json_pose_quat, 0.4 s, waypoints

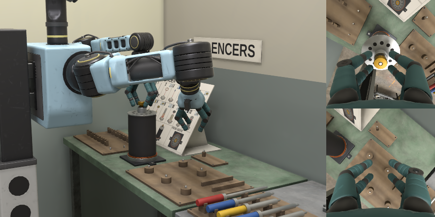R 462 -132 166, 32 27 -91, 64 -77 -1, 34, tips 19 -25 131, 19 25 131, -19 25 131, -19 -25 131. L 394 109 209, 0 0 -100, 54 -84 -1, 34, tips 19 25 131, 19 -25 131, -19 -25 131, -19 25 131. Base. Camera -391 -1379 502, 50 85 -18, 86 -51 0
{"right": {"position": [0.462, -0.132, 0.166], "rotation": [0.077, -0.919, -0.330, -0.200], "gripper": 0.034, "thumb": [0.019, -0.025, 0.131], "index": [0.019, 0.025, 0.131], "middle": [-0.019, 0.025, 0.131], "ring": [-0.019, -0.025, 0.131]}, "left": {"position": [0.394, 0.109, 0.209], "rotation": [0.003, -0.960, -0.280, 0.001], "gripper": 0.034, "thumb": [0.019, 0.025, 0.131], "index": [0.019, -0.025, 0.131], "middle": [-0.019, -0.025, 0.131], "ring": [-0.019, 0.025, 0.131]}, "base": [0.000, 0.000, 0.000]}

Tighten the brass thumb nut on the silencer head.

{"right": {"position": [0.462, -0.133, 0.166], "rotation": [0.079, -0.919, -0.326, -0.205], "index": [0.019, 0.026, 0.131], "middle": [-0.019, 0.026, 0.131]}, "left": {"position": [0.394, 0.114, 0.238], "gripper": 0.035, "middle": [-0.019, -0.026, 0.131]}}
